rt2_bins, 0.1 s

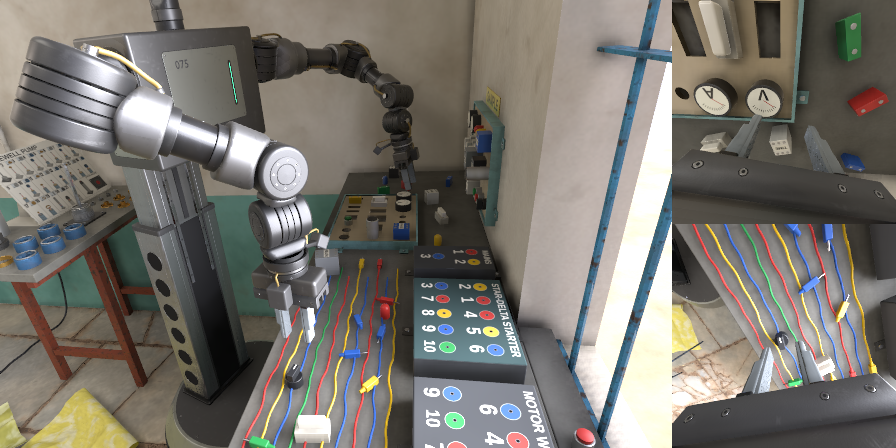R 519 -281 106, 0 0 -100, 99 14 0, 32. L 419 533 72, 21 3 -98, -13 99 0, 61. Base. Camera 872 -696 555, -48 77 -43, 87 49 -8

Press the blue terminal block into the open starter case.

0 128 128 128 128 128 128 180 135 148 128 128 128 125 113 128 128 128
